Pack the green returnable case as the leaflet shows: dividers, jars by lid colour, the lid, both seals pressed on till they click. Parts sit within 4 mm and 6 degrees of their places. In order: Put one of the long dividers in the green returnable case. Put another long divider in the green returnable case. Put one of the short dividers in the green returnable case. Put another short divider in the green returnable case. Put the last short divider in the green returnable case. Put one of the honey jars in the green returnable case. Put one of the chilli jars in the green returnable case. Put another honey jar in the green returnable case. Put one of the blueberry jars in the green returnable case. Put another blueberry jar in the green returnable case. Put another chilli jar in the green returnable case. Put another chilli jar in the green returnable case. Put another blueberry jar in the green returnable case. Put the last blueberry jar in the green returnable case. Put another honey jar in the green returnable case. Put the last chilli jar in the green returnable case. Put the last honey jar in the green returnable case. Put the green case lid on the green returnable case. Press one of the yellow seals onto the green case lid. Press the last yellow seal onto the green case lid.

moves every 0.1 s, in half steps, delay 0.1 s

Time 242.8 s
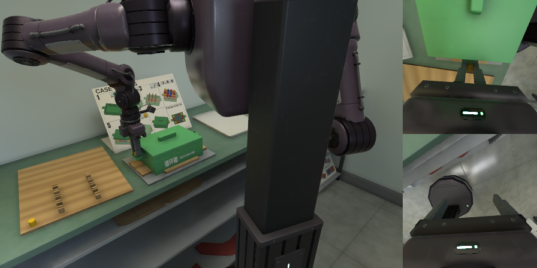C526 R565635475500600500594500533110e586567388 L433615455500600500563500422017e398508401

hold
L501508497
L501500497
L501494497
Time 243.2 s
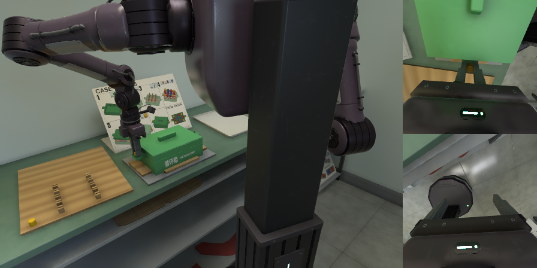C526 R565635475500600500594500533110e586567388 L433615455500600500563500422017e398508401

L501490497
hold
hold
L503498496
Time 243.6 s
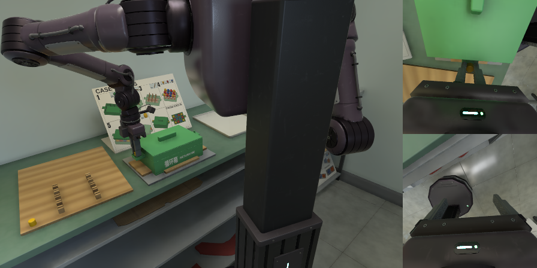C526 R564635475500600500594500533110e586567388 L433615455501600500563500422017e398508401

hold
hold
hold
L502498499
hold
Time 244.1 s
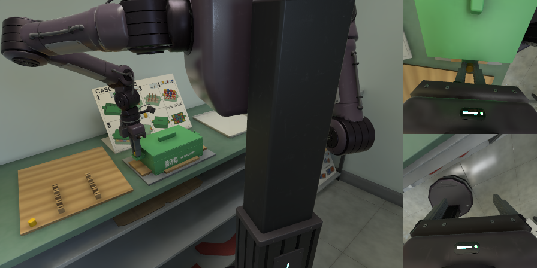C526 R565635475500600500594500533110e586567388 L433615455500600500563500422017e398508401

hold
hold
L502498499500500500512
hold
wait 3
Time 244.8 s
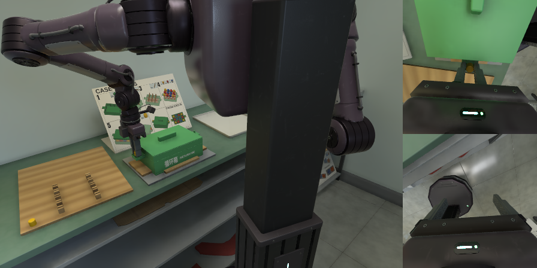C526 R565635475500600500594500533110e586567388 L433615455501600500563500422026e398508401

hold
L501492497
L503470496
L497450490501500502509
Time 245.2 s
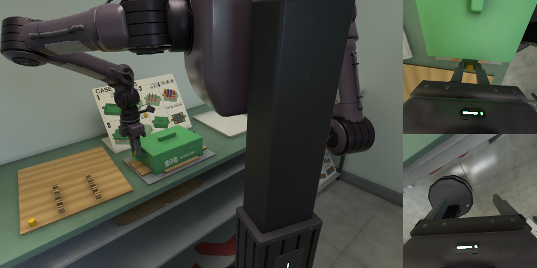C526 R565635475500600500594500533110e586567388 L433614454501600500563499422029e398508401

L479444473501498502500
L462454452500496500500
L444480432500492500500
L434506421500490500500
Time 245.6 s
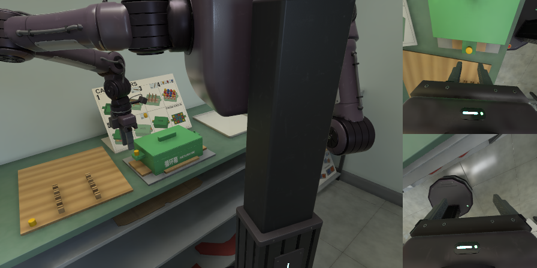C526 R565635475500600500594500533110e586567388 L427603447500600501565500424038e396504389

L431520419500492500500
L431522419500492500500
L431522419498490501500
L431522419498490501500
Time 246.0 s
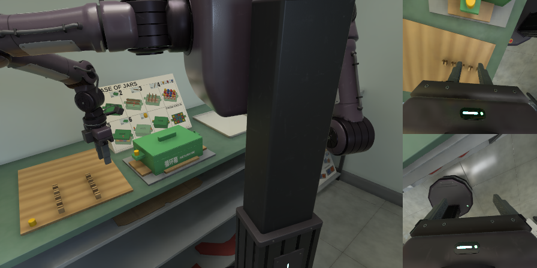C526 R564635475500600500594500533110e586567388 L410608429500600501570500429038e399503367

L431522419500492500500
L432522418500492500500e528496438
L433520420500492500500e527498448
L432520421501492502500e525496462
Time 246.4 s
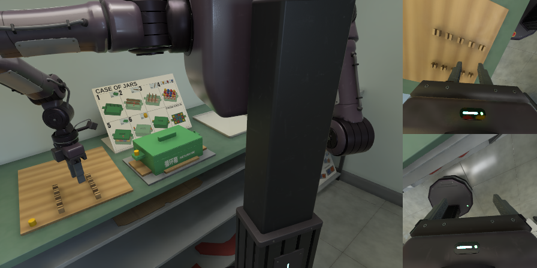C526 R565635475500600500594500533110e586568388 L395613411501600500575499433038e404502352

L431522419501490502500e517494471
L433522420500490500500e510494481
L439518426498492501500e506498490
L447516437498494501500e500496500
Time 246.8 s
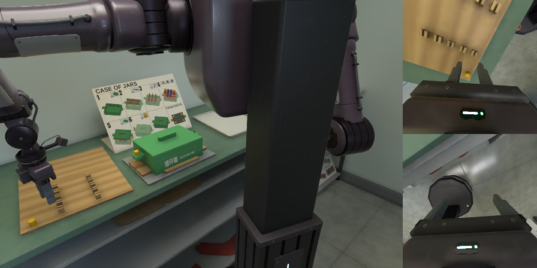C526 R565635475500600500594500533110e586567388 L379618394501600500579500439038e408501345

L463512456500496500500e496494502
L480504474501498502500e499494503
L494500488e499494503
L501498497
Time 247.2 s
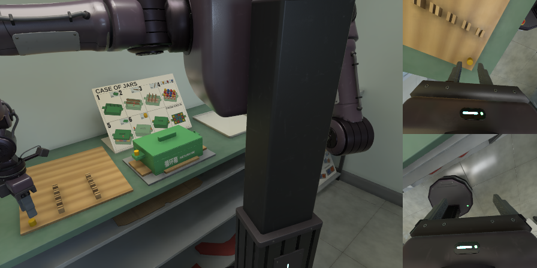C526 R564635475500600500594500533110e586567388 L371621385500600500581500441038e408500345

hold
hold
hold
L502500499
L502514499500498500500
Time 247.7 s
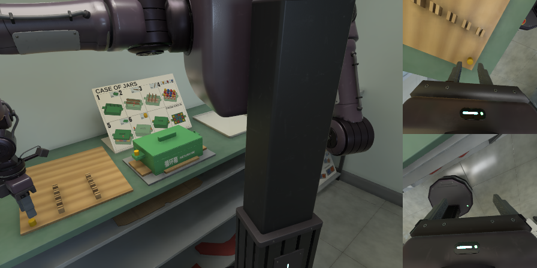C526 R564635475500600500594500533110e586567388 L371621385500600500581500441038e408499345

L501528497e485498528
L501536497e480498535
L504538498500500500462e482504534
L502524499
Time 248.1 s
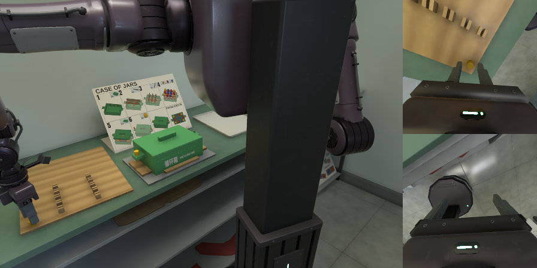C526 R564635475500600500594500533110e586567388 L371628385500600500581500442038e405499350

L502510499
hold
L504498498
hold
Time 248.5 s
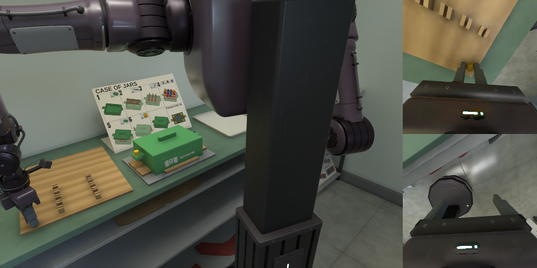C526 R565635475500600500594500533110e586567388 L371630385500600500581500442017e404500353

hold
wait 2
L502476499
L508456503
L530448518
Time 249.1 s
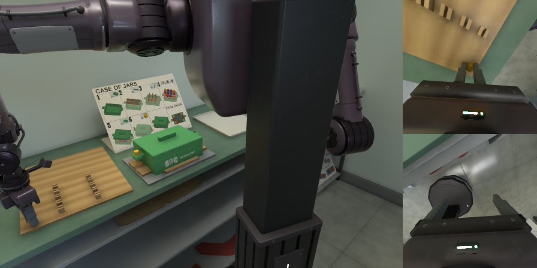C526 R564635475500600500594500533110e586567388 L371628385500600500581500442017e404500352

L553450538
L571462553
L582476561
L585482564
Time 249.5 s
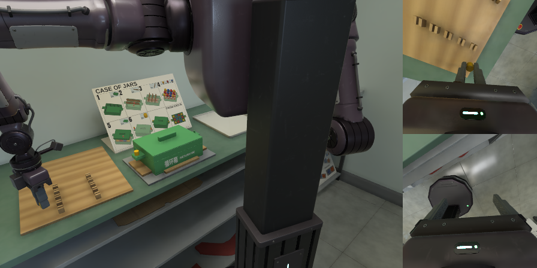C526 R565635475500600500594500533110e586567388 L381618393500600500581500442017e408496346

L585484564e492512511
L584484562
L585482564
L585482564
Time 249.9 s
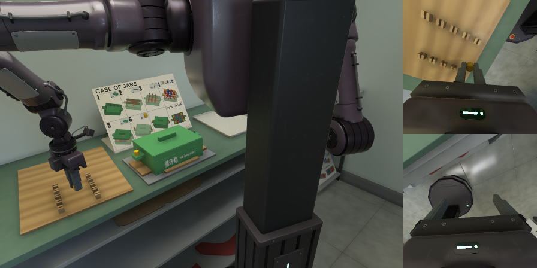C526 R564635475500600500594500533110e586567388 L400615407500600500581500442017e406499349

L584482567
L583484569
L582484570
L580482571
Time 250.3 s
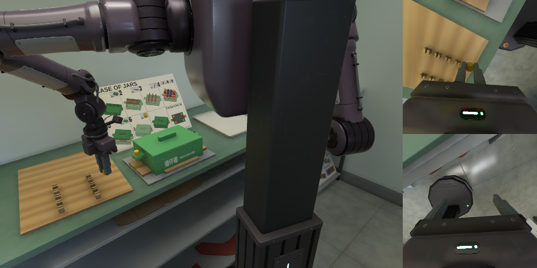C526 R565635475500600500594500533110e586567388 L419611422500600500581500442017e400503362

L579482569e483518601
L578482572e489514609
L576482576
L576484576
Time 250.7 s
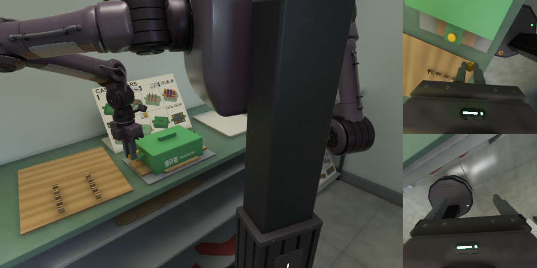C526 R564635475500600500594500533110e586567388 L436607438500600500581500442017e397507384

L574482577
L572482578502500499500e529500611
L572484578e539486613
L569482581e549476612
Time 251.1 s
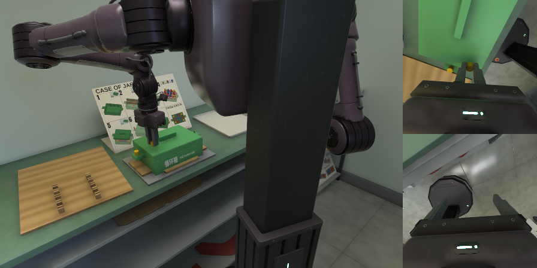C526 R565635475500600500594500533110e586567388 L452604456500600500581500442017e401510409

L568482582e555476602
L567484580e562472594
L567486580e566480583
L566488583e570492574
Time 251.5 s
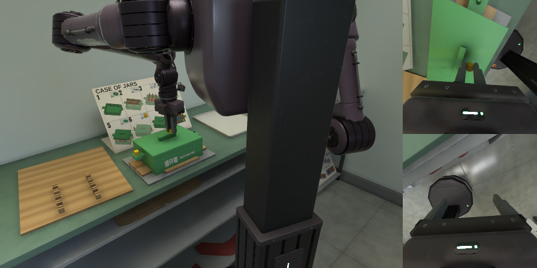C526 R565635475500600500594500533110e586567388 L467601474500600500581500442017e413504433

L566498579
L561516574
L554530564
L533538541
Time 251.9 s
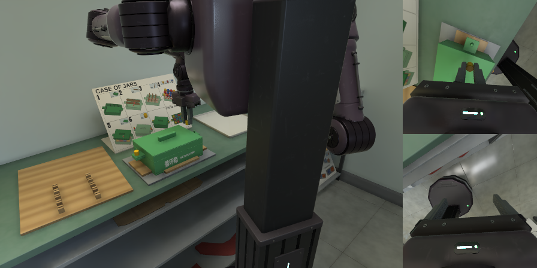C526 R565635475500600500594500533110e586567388 L482601492500600500581500442017e430505448

L514536518
L501522502
hold
hold
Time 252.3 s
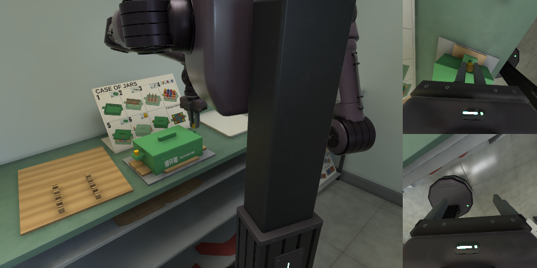C526 R565635475500600500594500533110e586567388 L487608499500600500581500442017e437509452

hold
hold
hold
L498500496
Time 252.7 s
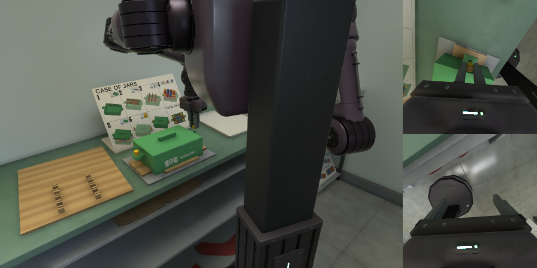C526 R565635475500600500594500533110e586567388 L486608498500600501581500442017e437509452

hold
L498498496
hold
L499498498
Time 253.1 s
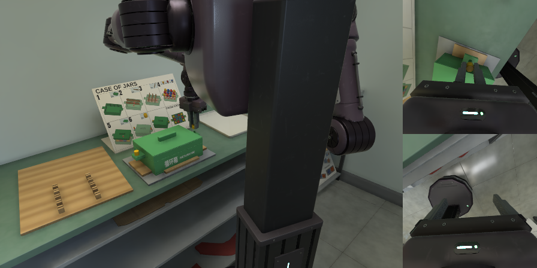C526 R565635475500600500594500533110e586567388 L486608498500600501581500442017e437509452

hold
L499504498
L501512497498500501500
L501518497
L501520497
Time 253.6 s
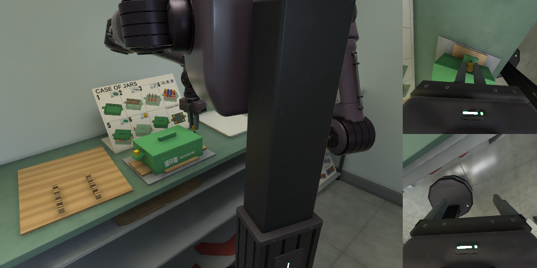C526 R565635475500600500594500533110e586567388 L486610498500600500581500442017e438510452

L499514498
L499506498
hold
hold
L499506498
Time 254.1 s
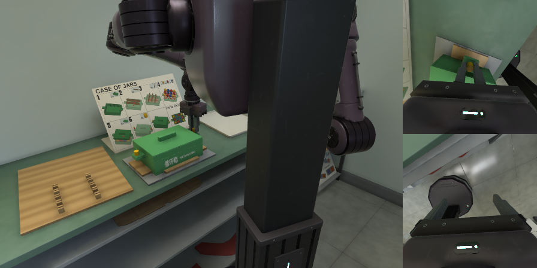C526 R565635475500600500594500533110e586567388 L486613498500600500581500442017e439512452

L499514498
L499516498
L499516498
L499520498
